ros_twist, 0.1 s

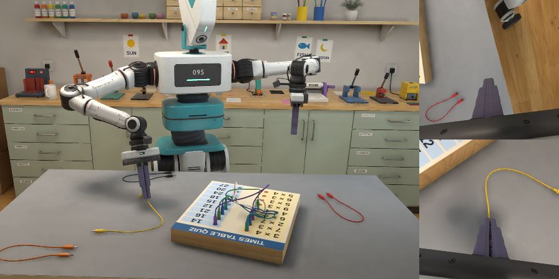R 471 -269 46, 36 6 -93, 15 -99 -1, 2. L 360 356 211, 0 0 -100, -91 42 0, 0. Base. Camera 1744 -385 660, -92 25 -30, 26 97 1

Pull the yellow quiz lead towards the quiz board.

right_twist: {linear: {x: -0.051, y: 0.031, z: -0.071}, angular: {x: -0.04, y: 0.04, z: -0.15}}
right_gripper: {position: 0.000}
left_twist: {linear: {x: 0.000, y: 0.000, z: 0.000}, angular: {x: 0.00, y: 0.00, z: 0.00}}
left_gripper: {position: 0.000}
cmd_vel: {linear: {x: 0.000, y: 0.000}, angular: {z: 0.00}}
